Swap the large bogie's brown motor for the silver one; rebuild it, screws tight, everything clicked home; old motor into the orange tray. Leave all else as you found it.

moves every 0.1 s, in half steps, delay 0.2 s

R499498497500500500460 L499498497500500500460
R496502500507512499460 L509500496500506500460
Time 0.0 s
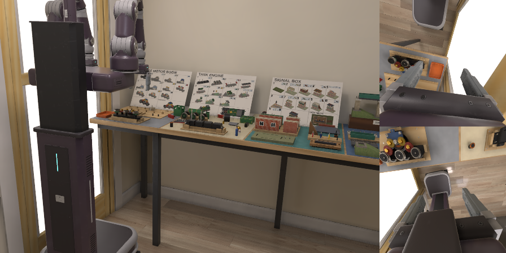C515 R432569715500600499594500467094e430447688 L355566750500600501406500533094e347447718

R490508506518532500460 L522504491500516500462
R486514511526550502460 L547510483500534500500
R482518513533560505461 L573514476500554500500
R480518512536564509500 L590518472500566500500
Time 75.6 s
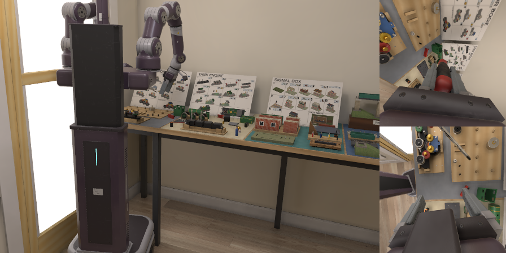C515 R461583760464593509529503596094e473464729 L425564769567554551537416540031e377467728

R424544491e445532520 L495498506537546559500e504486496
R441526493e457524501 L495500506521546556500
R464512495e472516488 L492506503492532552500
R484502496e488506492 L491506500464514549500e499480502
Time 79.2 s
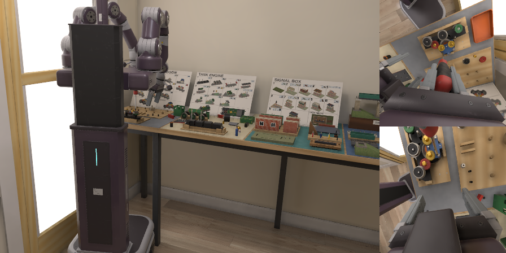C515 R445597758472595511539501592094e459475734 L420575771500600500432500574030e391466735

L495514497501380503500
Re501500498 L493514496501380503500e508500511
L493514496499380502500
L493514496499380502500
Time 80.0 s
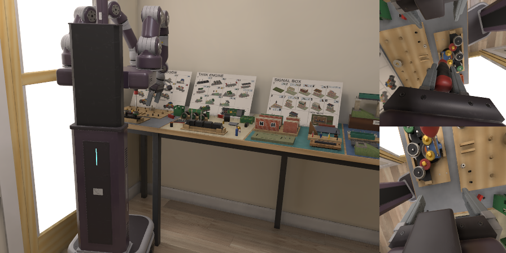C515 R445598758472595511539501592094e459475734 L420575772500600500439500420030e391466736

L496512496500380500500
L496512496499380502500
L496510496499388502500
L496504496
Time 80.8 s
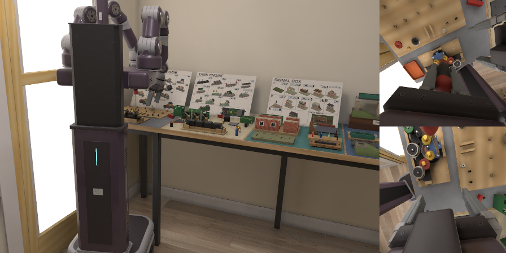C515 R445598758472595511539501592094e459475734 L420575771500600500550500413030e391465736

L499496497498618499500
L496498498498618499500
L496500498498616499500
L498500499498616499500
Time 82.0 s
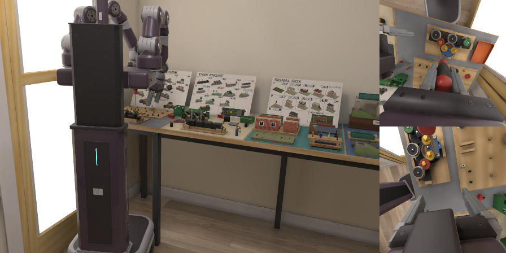C515 R445597758472595511539501592094e459475734 L419575771500600500410500545030e391465735

L498498499500618500500
L498498499500618500500
L498498499498618499500
L497498496499618497500
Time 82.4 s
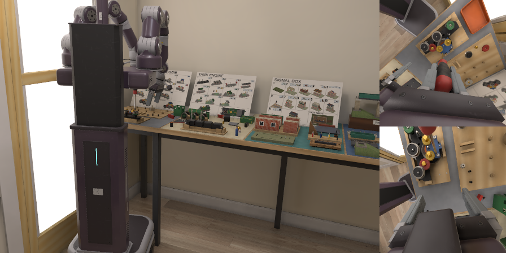C515 R445597758472595511539501592094e459475734 L419575771500600500476499597030e391465735

L499498497499618497500
L499498497500618500500
L498498499500610500500
L498498499501570498500
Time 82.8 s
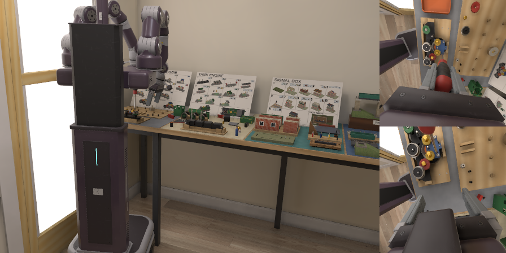C515 R445597758472595511539501592094e459475734 L419575771500600500558500581030e391465735

L498498499501526498500
L497498496500504500500
hold
L499500497500500500500
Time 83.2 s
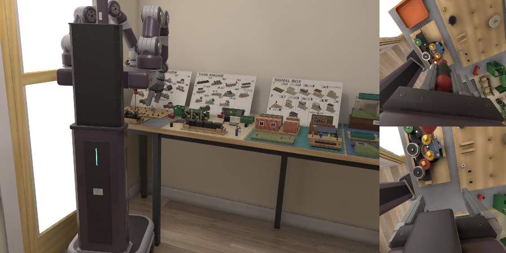C515 R445598758472595511539501592094e459475734 L419575771500600500587500550030e391465735

L499508497
L499514497500494500500
L497514496500452500500
L497514496500406500500
L497514496500384500500
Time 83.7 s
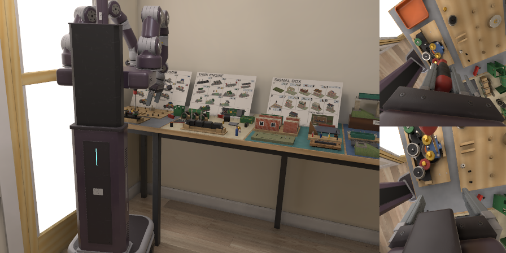C515 R445597758472595511539501592094e459475734 L420575771500600500586500551030e392465736

L496514498500380500500
L495514497500378500500
L495514497499378502500
L495514497499378502500
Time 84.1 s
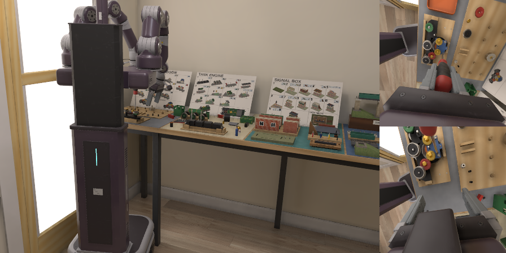C515 R445598758472595511539501592094e459475734 L420575771500600501528499596030e392465736

L496514498502378501500
L495514497502378501500
L495514497501378503500
L495514497499378502500
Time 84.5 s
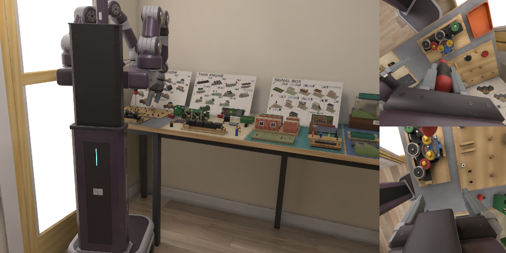C515 R445597758472595511539501592094e459475734 L420575771500600500443500582030e392465736

L495514497501378503500
L496514496501378503500
L496514496501378503500
L493514496499378502500
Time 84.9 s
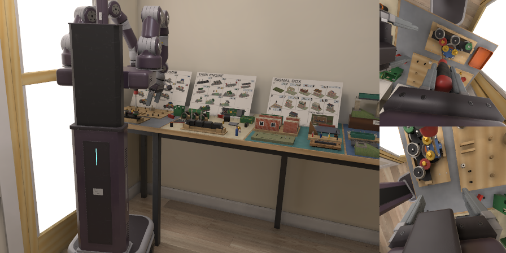C515 R445597758472595511539501592094e459475734 L420575771500600500400500508030e392465736

L493514496499378502500
L494512495499378502500
L494512495499378502500
L494512495499378502500
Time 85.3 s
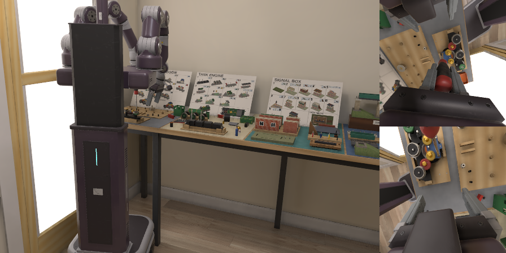C515 R445597758472595511539501592094e459475734 L420575772501600500430501428030e392465736

L496512496499378502500
L496512496498378504500
L496512496499388502500
L496504496499438502500
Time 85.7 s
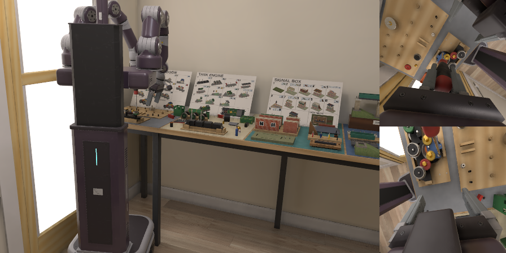C515 R445597758472595511539501592094e459475734 L420575771501600501511501401030e391465736

L496496496499496502500
L497496496498556499500
L497496496498596499500
L497496496498614499500
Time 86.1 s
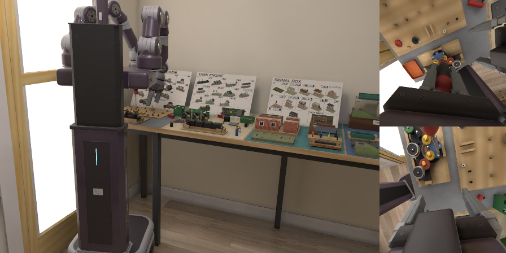C515 R445598758472595511539501592094e459475734 L420575771500600500554500416030e392465736

L499496497500616500500
L499498497501616498500
L498500499499618497500
L496498498498618499500
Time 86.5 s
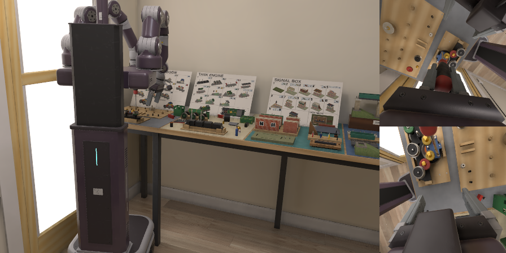C515 R445597758472595511539501592094e459475734 L420574771499600500480500402030e391464735

L496498498498618499500
L499498497500618500500
L499498497500618500500
L499498497500618500500
